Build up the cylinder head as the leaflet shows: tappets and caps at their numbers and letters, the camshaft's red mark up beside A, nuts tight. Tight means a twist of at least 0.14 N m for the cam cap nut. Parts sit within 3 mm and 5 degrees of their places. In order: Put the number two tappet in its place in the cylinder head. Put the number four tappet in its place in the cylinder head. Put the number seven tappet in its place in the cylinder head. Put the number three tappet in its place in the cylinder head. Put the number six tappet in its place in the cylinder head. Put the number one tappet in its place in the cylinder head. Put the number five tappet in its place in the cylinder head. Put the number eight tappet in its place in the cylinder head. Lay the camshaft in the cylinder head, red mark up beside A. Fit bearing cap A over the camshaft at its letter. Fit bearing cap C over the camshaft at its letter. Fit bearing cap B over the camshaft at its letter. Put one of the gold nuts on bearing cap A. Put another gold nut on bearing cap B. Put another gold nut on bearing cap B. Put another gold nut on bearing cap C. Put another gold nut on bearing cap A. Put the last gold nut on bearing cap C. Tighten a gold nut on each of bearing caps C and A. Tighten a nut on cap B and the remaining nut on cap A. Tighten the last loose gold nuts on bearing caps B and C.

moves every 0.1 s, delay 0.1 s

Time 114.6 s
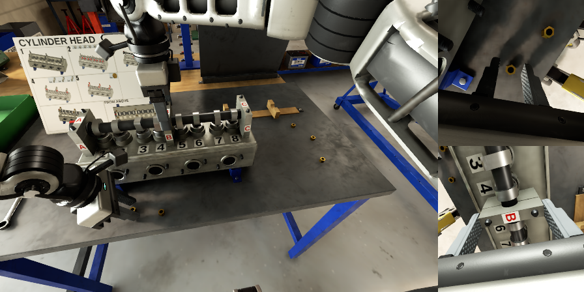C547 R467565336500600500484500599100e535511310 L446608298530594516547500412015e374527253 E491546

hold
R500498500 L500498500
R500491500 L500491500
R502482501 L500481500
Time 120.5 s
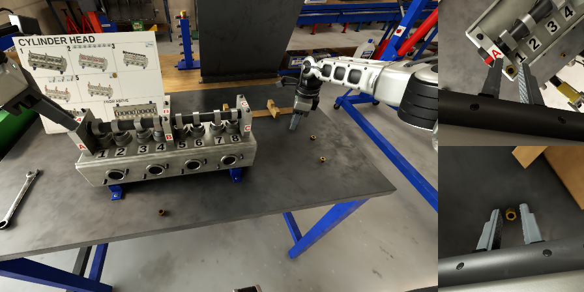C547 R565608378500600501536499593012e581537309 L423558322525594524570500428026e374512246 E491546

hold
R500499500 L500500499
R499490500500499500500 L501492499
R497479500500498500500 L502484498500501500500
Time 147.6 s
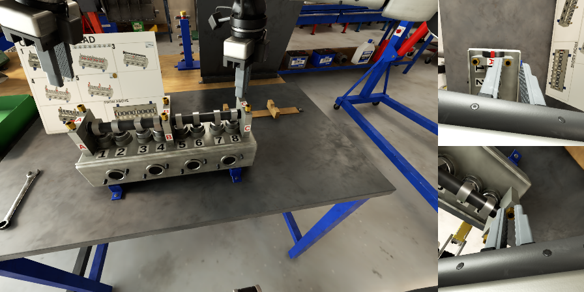C547 R511560351500600500556500583012e569506308 L419543336466594501501500600026e404489272 E491546

R500500500500518500500
R500498500500507500500
R500497500
hold
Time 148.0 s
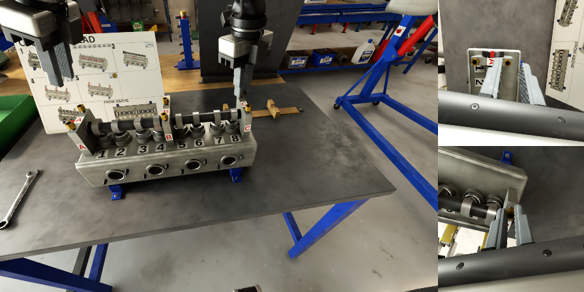C547 R512560351500600500577500563012e569504308 L419543336466594500501500600026e404489272 E491546

hold
R500497500500500500514
hold
hold
hold
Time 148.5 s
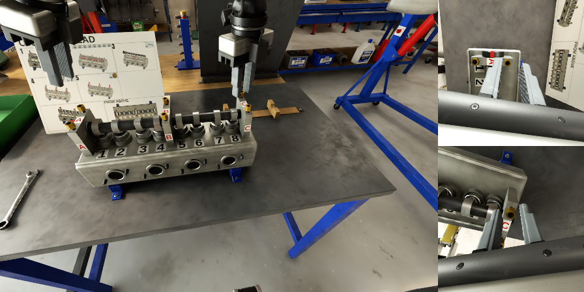C547 R512559351500600500578500563026e569504308 L419543336466594501501500600026e404489272 E491546

R500497500500497500500 L499504500500500497500
R500489500500491500500 L499510499500500493500
R500483499500480500500 L500518499500500486500
R500483498500467500500 L502524499500500479500
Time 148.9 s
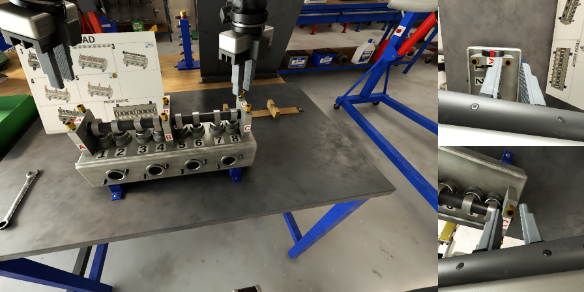C547 R512556351500600500571500570026e569503307 L419546336473596501501500600026e400492271 E491546

R501486497500458500500 L502525499499499478500
R501488495500455500500 L502520500499499484500
R502491493500455500500 L502513500500500491500
R502494492500455500500 L501506500
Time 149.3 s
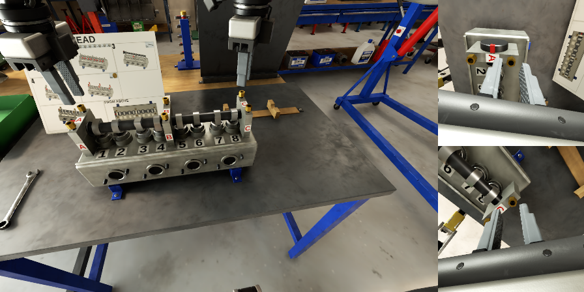C547 R512551350500600500527500596026e570503307 L420555336497600499500501600026e394499269 E491546

R502497491499455500500e505501499
R501499490499455500500e505500499
R502500490500455500500
R502502491500455500500
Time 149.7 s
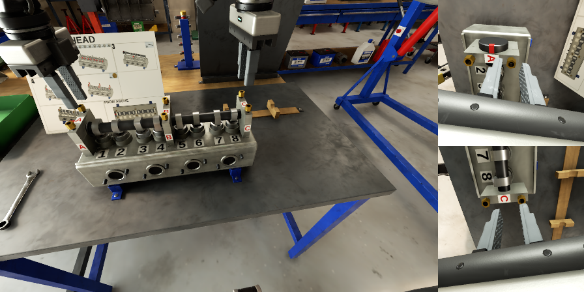C547 R513549345500600500454500589026e573504307 L420556336500600500500500600026e392500269 E491546

R502503491500454500500
R501503491500454500500
R502504490500455500500
R502505490499455500500
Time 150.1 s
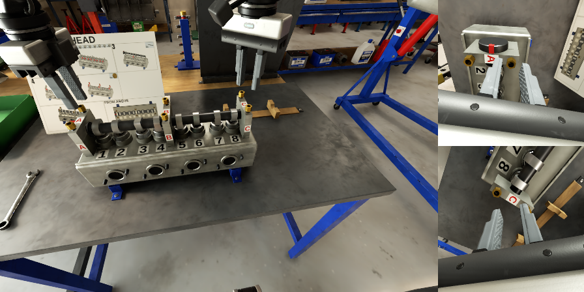C547 R513550342500600501413500549026e575507307 L420557336500600500500500600026e392500269 E491546

R502506490500455500500e506504499
R501507490500455500500
R501509491500459500500
R502513493500465500500
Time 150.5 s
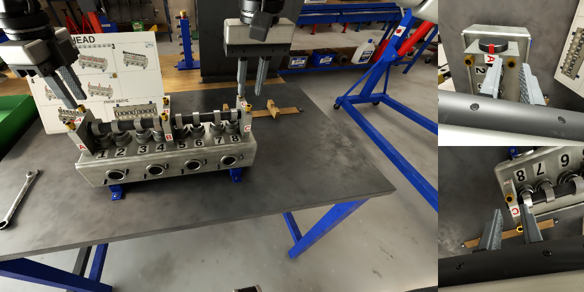C547 R514553337500600500403500477026e579510307 L420556336500600500500500600026e392500269 E491546

R501511496500476500500
R500506498
hold
hold
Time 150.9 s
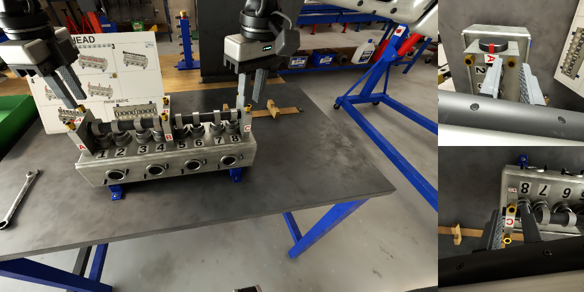C547 R514556336500600500413500451026e580512307 L420556336500600500500500600026e392500269 E491546

hold
R500504500 L500504500
R500508500499500499500 L500508500
R500509500 L500509500
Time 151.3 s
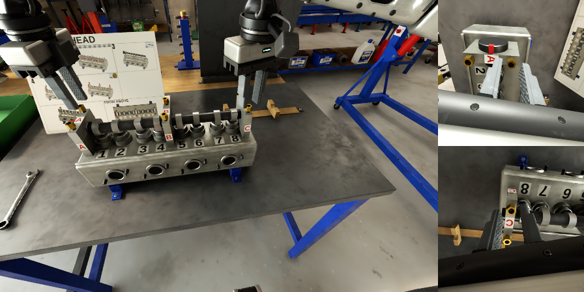C547 R514557336500600500413500451026e580513307 L420557336500600500500500600026e392500269 E491546

R499507501 L500507500
R499504500 L500505500
R500502500500500500474 L500503500500500500474
hold
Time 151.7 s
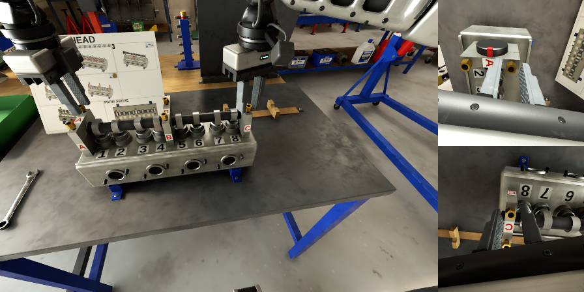C547 R514560336501600499413500451026e579514307 L420560336500600500500500600026e392501269 E491546

hold
hold
R500500500500503500500 L500500500500504500500
R500500500500523500500 L500500500500523500500
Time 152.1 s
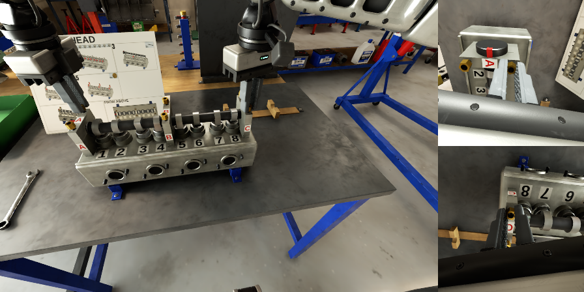C547 R514560336501600499412500452012e579514307 L420560336500600500503500600012e392501269 E491546

R500500500500544500500e501493498 L500500500500543500500e499502500
R500500500500554500500 L500500500500554500500
R500500500500556500500 L500500500500556500500
R500500500500557500500 L500500500500556500500
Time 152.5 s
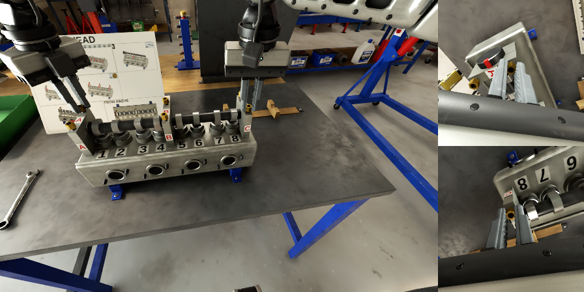C547 R514560336500600499402500522012e580512307 L420560336500600500567500574012e391503270 E491546

R500500500500557500500 L500500500500557500500
R500500500500557500500e500491497 L500500499500557500500
R500500500500557500500 L500500499500556500500
R500500500500556499500 L500500499500556500500e499502500
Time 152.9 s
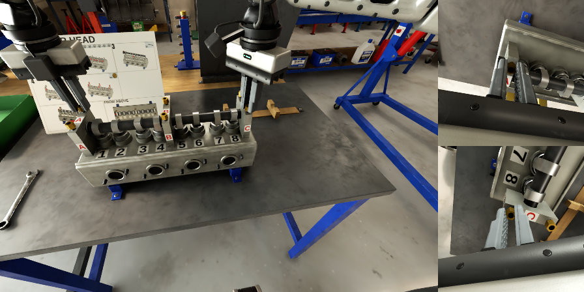C547 R514560336499600499442500581012e580510306 L420560336500600500599500511012e390506270 E491546

R500500500500556499500 L500500499500556500500
R500500500500557500500 L500500499500557500500
R500500500500557500500 L500500499500557500500
R500500500500557499500e498490497 L500500500499556500500
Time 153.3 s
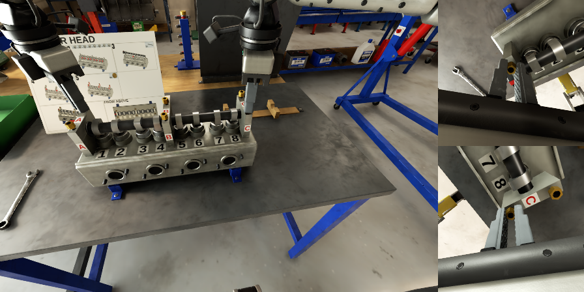C547 R514560336499600500521500598012e580507305 L420560336500600500575500434012e389508270 E491546

R500500500500557500500 L500500500499556500500
R500500500500557500500 L500500500500556500500
R500500500500556500500 L500500500500557500500e499502500
R500500501500556500500 L500500500500557500500
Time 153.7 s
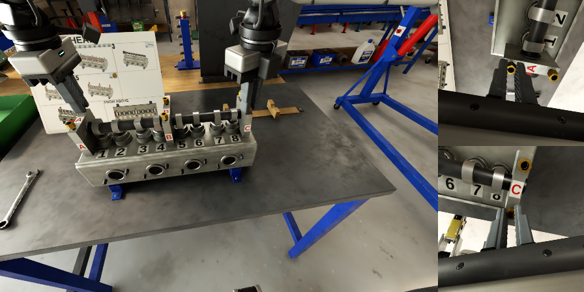C547 R514560336499600501586500550012e579504304 L420560336500600500503500400012e389510271 E491546

R500500501500557500500e496490497 L500500500500556500500
R500500501500557500500 L500500500500556500500
R500500501500557500500 L500500500500556500500
R500500501500557500500e495488496 L500500500500557500500
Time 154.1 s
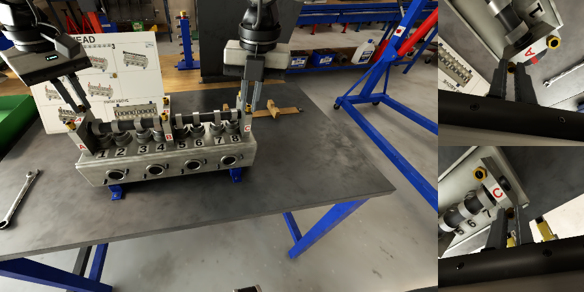C547 R514560336500600501592500461012e578499302 L420560336500600500422500438012e388512271 E491546

R500500501500557500500 L500500500500557500500
R500500500500556500500 L500500500500556500500e500501500
R500500500500553500500 L500500500500552500500
R500500500500534500500 L500500500500534500500
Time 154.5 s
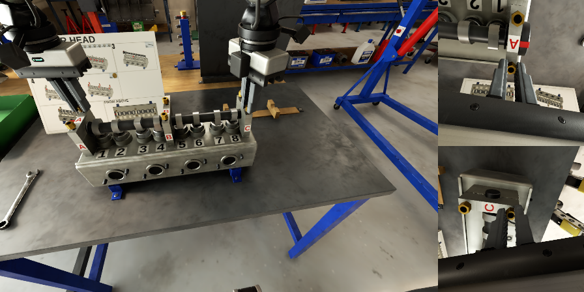C547 R514560336500600501543500410012e576495301 L420560336500600500400500505012e388513271 E491546

hold
L500500500500502500500
R500500501500500500500
hold
R500500500500500500510 L500500500500500500510
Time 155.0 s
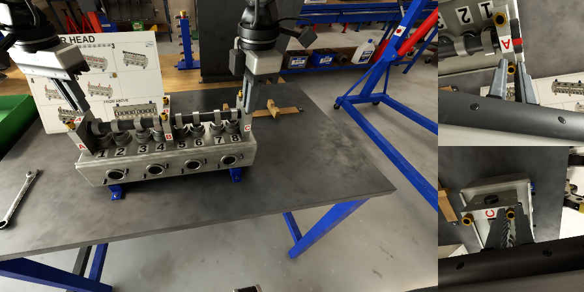C547 R514560336501600500524500403012e576494300 L420560336500600500403500525012e388514271 E491546

R500500500500500500509 L500500500500500500509
hold
hold
R500500500500496500500 L500500500500496500500
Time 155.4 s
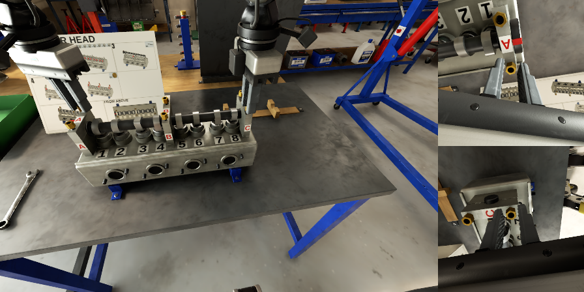C547 R514560336501600500524500403021e576494300 L420560336500600500403500525021e388514271 E491546

R500500500500476500500 L500500500500476500500
R500500500500454500500 L500500500500454500500
R500500500500443500500e504509504 L501500500500443500500
R500501500500440500500 L500500500500441500500
